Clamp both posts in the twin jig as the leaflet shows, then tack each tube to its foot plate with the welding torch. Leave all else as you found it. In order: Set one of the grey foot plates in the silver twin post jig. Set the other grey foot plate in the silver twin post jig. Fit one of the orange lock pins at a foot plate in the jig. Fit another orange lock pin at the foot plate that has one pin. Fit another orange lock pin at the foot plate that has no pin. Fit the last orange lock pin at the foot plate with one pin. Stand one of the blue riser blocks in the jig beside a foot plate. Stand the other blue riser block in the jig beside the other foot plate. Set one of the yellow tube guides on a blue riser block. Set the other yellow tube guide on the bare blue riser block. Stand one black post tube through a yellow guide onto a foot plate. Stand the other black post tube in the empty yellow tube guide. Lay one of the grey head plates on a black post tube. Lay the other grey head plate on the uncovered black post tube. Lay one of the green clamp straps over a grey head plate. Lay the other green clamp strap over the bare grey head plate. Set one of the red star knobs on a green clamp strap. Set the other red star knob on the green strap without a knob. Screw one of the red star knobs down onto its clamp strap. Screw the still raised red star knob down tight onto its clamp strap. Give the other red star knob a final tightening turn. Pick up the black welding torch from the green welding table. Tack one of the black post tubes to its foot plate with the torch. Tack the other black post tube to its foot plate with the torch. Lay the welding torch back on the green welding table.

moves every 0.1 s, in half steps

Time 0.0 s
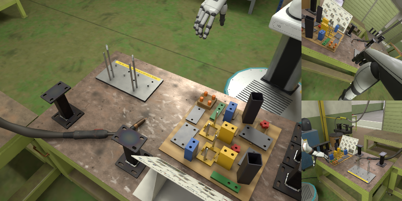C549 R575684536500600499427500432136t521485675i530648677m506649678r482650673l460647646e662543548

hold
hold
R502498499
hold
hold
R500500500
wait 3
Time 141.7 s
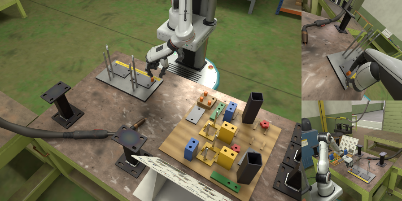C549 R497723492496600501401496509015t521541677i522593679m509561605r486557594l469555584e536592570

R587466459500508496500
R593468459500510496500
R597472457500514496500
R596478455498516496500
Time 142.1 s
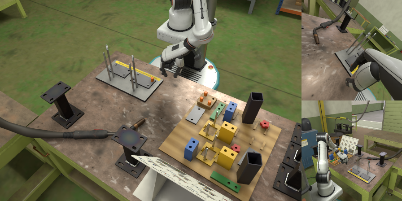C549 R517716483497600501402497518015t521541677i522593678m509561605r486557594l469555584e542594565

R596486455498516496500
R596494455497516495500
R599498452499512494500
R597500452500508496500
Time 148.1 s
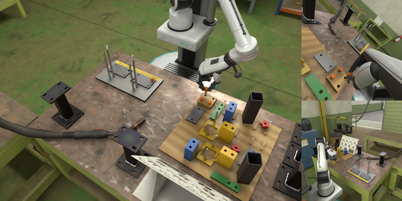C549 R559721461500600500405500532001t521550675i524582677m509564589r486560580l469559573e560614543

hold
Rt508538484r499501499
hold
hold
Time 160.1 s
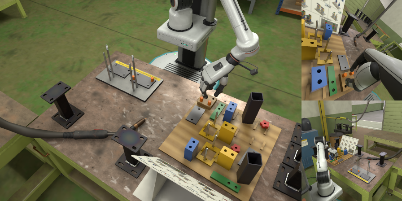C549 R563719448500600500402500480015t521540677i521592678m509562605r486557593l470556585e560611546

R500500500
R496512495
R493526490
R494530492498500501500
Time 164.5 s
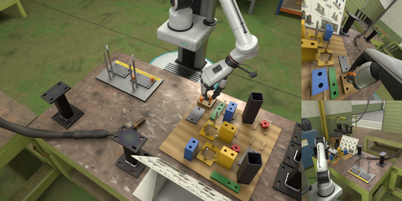C549 R562721445500600499402500480001t523551675i524583678m509564589r486561579l469559572e560612544

hold
hold
hold
hold
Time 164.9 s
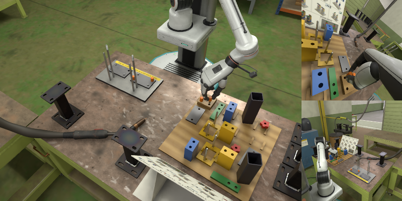C549 R562721445500600499402500480001t523551675i524583678m509564589r486561579l469559572e560612544

R487486509
R473472518
R455458527
R441456538
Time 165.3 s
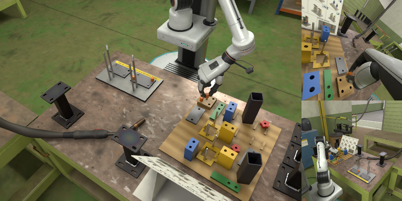C549 R558717448500600499402500479001t523551675i524583678m509564589r486561579l469559572e557607549

R428460549
R419468558
R416480561
R415492562
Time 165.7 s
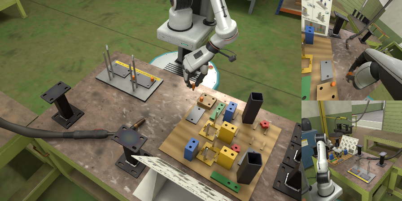C549 R539710460501600499402500479001t523551675i524583678m509564589r486561579l469559572e548597560

R413500563503502501500
R413502563
R414504565
R415504564
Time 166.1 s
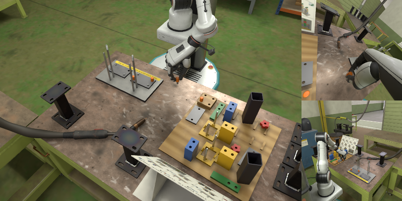C549 R520711472501600500402501480001t523551675i524583678m509564589r486561579l469559572e541591571

R414504565
R415504562
R415504562501502502500
R413504563
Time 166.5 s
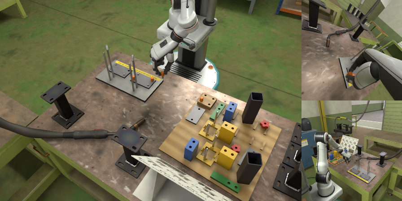C549 R501712486501600500402501480001t523551675i524583678m509564589r486561579l469559572e536588581

R413504563
R415504562501502502500
R415506562
R414508560501502502500
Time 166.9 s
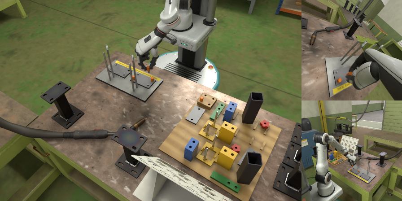C549 R482714499502600500402502481001t523551675i524583678m509564589r486561579l469559572e533586589

R415510562
R416510561500500504500
R419514562500500509500
R425518561499500512500
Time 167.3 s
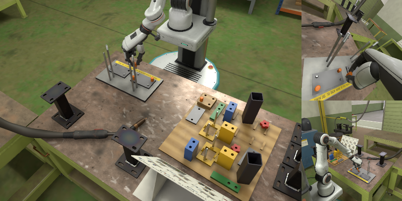C549 R464717512500600500402501481001t523551675i524583678m509564589r486561579l469559572e531586593

R443524548498502510500
R460528533498502510500
R480530514
R495524504
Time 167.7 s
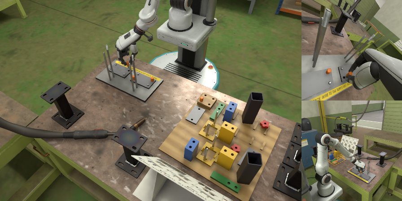C549 R454723519496600499402496481001t523551675i524583678m509564589r486561579l469559572e528586591

R502514499
R502504499
hold
hold
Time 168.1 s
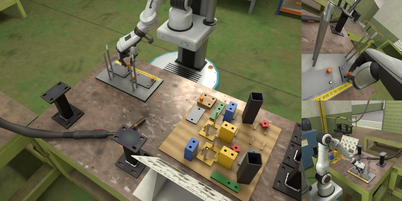C549 R454725519495600499402495481001t523551675i524583678m509564589r486561579l469559572e527587589

hold
R497504499
R497510499
R497512499
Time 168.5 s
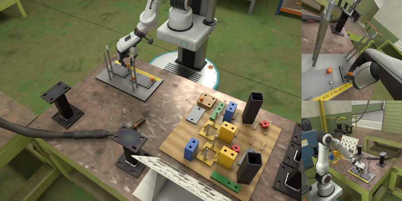C549 R454726518495600499402495481001t523551675i524583678m509564589r486561579l469559572e526587588

R498512501
R499510503
R501508502
R501506502
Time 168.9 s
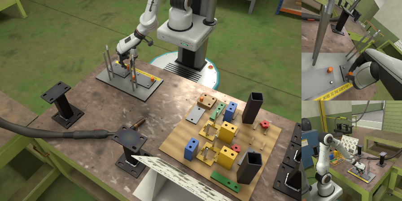C549 R454728518495600499402495481001t523551675i524583678m509564589r486561579l469559572e525588586

hold
R500502500
hold
hold
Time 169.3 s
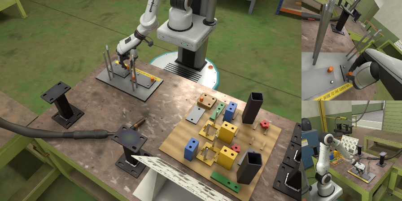C549 R454729518495600499402495481001t523551675i524583678m509564589r486561579l469559572e525588586

hold
R500506500
R500512500
R500516500
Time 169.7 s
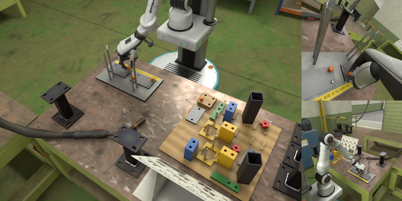C549 R454730518495600499402495481001t523551675i524583678m509564589r486561579l469559572e524588585

R499516503
R499516503
R501520502i506464483
R500520500
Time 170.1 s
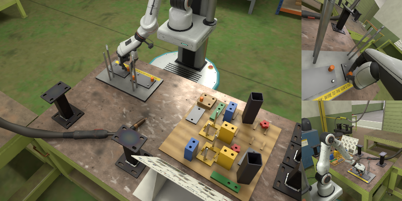C549 R454732518495600499402494481001t523551675i523583677m509564589r486561579l469559572e523589583

R500518500t503537483i506463482
hold
hold
hold
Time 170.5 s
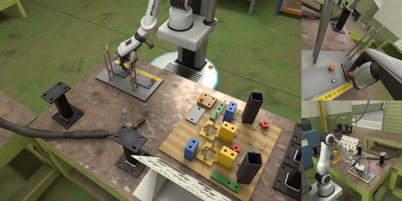C549 R454733518494600499402494482001t522551675i524583677m509564589r486561579l469559572e523589582

R500512500t503530488i504470487
R498508501t501512496i501488496
R498504501t500499500i499500500
R500500500t500499500i500501500
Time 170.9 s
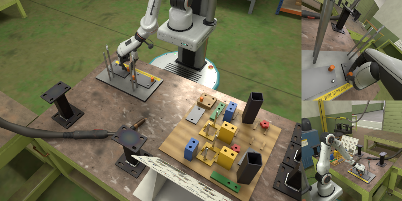C549 R454732518494600499402494482003t522549675i524583677m509564589r486561579l469559572e523589583

Rt500499500i500502500
Rt500499500i500502500
Rt500495500i499505500m500499502r500499501l500499501
Rt500493500i499507500m500498507r500500505l501498505
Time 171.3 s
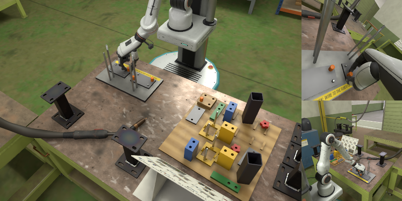C549 R454733518495600499402494481007t522547675i523587678m509564589r486560580l469559572e523589583

Rt500494501i499505500m500499505r500498505l500498504
Ri499502500m500499510r500497509l501498508
Ri499500500m500500506r500499506l500499505
Rm499501506r500500505l501500504
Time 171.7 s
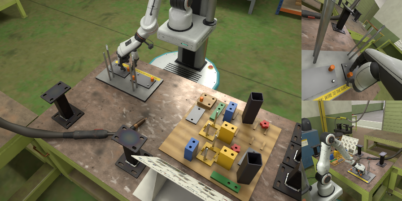C549 R454733518494600499402494481015t521541676i522592678m509562600r486557589l469556581e523589583

Ri499500500m499500503r500500503l501500502
Rm500499505r500500503l501500502
Rm500500503r500500503l500500502
Rm500500503r500500502l500500502
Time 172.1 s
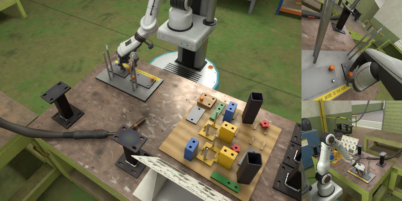C549 R454733518494600499402494481015t522541676i522592678m509561604r486558593l470556583e523589583

Rr500499501
Rm500500501l501499501
hold
hold
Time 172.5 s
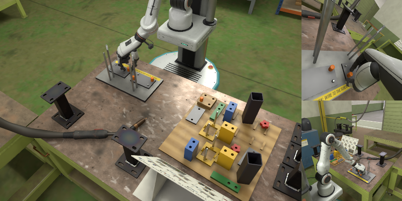C549 R454733518494600499402494481015t522541676i522592678m509561605r486557594l470555585e523589583

hold
hold
hold
hold
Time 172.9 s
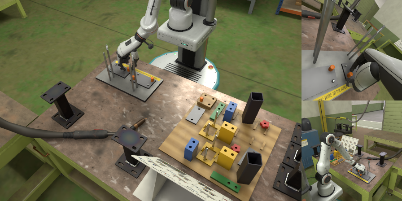C549 R454733518494600499402494481015t522541676i522592678m509561605r486557594l470555585e523589583

hold
hold
hold
R500484500
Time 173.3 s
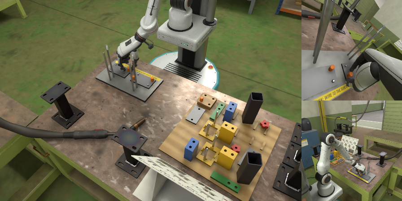C549 R454733518494600499402494481015t522541676i522592678m509561605r486557594l470555585e523589583

R502470499
R511468495
R524474486499502498500
R544476472499504498500
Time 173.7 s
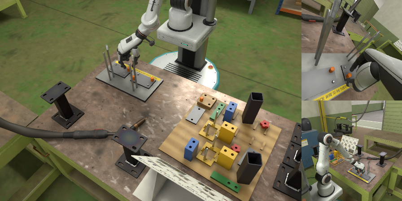C549 R456727517495600499402495482015t522541676i522592678m509561605r486557594l470555585e526587587

R560474459500504500500
R575476450502506499500
R582476444501506497500
R587476442500506496500
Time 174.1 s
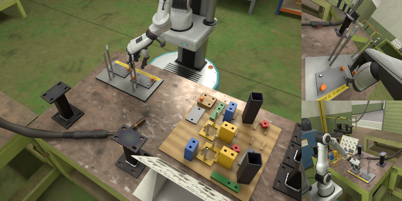C549 R472721507494600499401494486015t522541676i522592678m509561605r486557594l470555585e531587587

R585478442500506496500
R587478442500508496500
R587478442500510496500
R586482440500512496500
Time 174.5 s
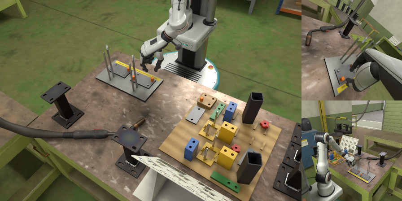C549 R491716494495600499400495493015t522541676i522592678m509561605r486557594l470555585e535588581

R585488438500514496500
R587494437499516494500
R586498440500520491500
R587500442500520491500
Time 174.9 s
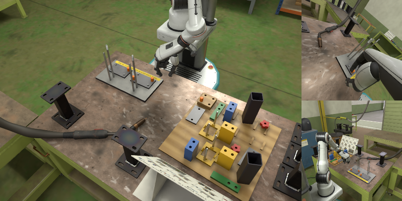C549 R510714482497600499400497506015t522541676i522592678m509561605r486557594l470555585e539592569

R589500441499518494500
R589500441500516496500
R589500441501514497500
R589502441499512498500
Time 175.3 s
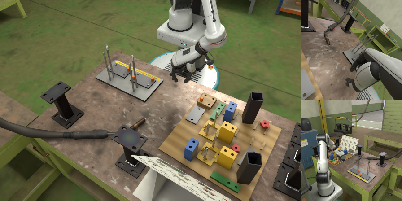C549 R530714469499600500402499519015t522541676i522592678m509561605r486557594l470555585e547600556

R590504443499512498500
R584504445499512498500
R576506451499512498500
R561508461499510498500
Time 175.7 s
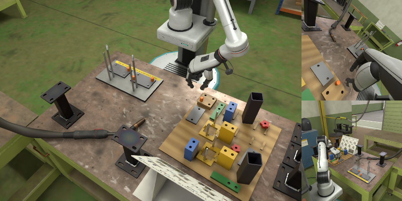C549 R549715458499600500404499528015t522541676i522592678m509561605r486557594l470555585e555611544

R546510471499506498500
R523516484
R506520495
R499512498
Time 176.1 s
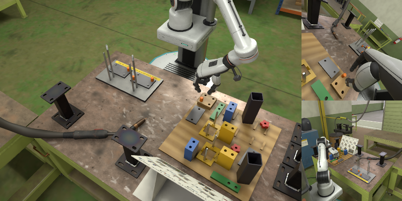C549 R555718454499600501405499531015t522541676i522592678m509561605r486557594l470555585e559617539

R498502501
hold
hold
hold
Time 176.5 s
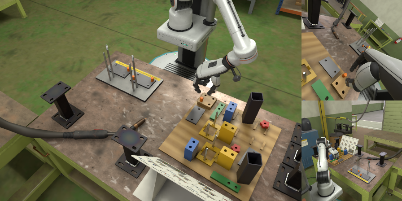C549 R555719454500600500405500530015t522541676i522592678m509561605r486557594l470555585e559617539

hold
hold
hold
hold
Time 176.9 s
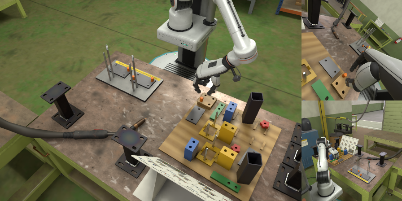C549 R555719454500600500405500530015t522541676i522592678m509561605r486557594l470555585e558617539

hold
R493514499499502498500
R487528495
R487532495500502500500
